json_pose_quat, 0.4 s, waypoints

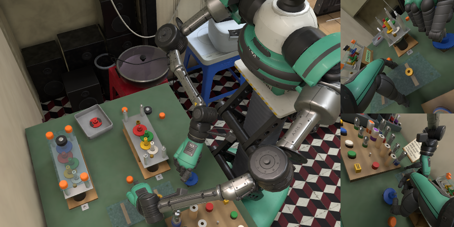R 368 125 59, 0 1 -100, 83 56 0, 19, tips 17 23 107, 17 71 108, 6 43 74, -10 40 66, -22 40 59. L 539 149 20, -1 0 -100, -1 100 0, 96, tips 15 12 123, 24 -105 124, 6 -106 125, -10 -40 66, -21 -39 60. Base. Camera 664 627 1085, -26 -58 -77, -91 41 0
{"right": {"position": [0.368, 0.125, 0.059], "rotation": [0.002, -0.469, -0.883, -0.003], "gripper": 0.019, "thumb": [0.017, 0.023, 0.107], "index": [0.017, 0.071, 0.108], "middle": [0.006, 0.043, 0.074], "ring": [-0.010, 0.040, 0.066], "little": [-0.022, 0.040, 0.059]}, "left": {"position": [0.539, 0.149, 0.020], "rotation": [0.003, 0.004, -1.000, 0.001], "gripper": 0.096, "thumb": [0.015, 0.012, 0.123], "index": [0.024, -0.105, 0.124], "middle": [0.006, -0.106, 0.125], "ring": [-0.010, -0.040, 0.066], "little": [-0.021, -0.039, 0.060]}, "base": [0.000, 0.000, 0.000]}

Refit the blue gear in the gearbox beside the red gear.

{"right": {"position": [0.368, 0.124, 0.027], "rotation": [0.003, -0.460, -0.888, -0.003], "thumb": [0.016, 0.023, 0.106], "index": [0.016, 0.071, 0.108], "little": [-0.021, 0.040, 0.059]}}
